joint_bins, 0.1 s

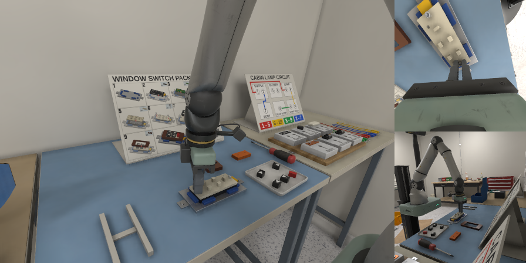R joints -27 29 -21 129 23 26 102, 424 57 39, 0 0 -100, -91 42 0, 8. Torso joints 556. Camera 91 307 346, 76 -54 -36, -56 -82 6

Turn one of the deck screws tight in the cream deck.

125 128 125 129 129 127 135 1 128
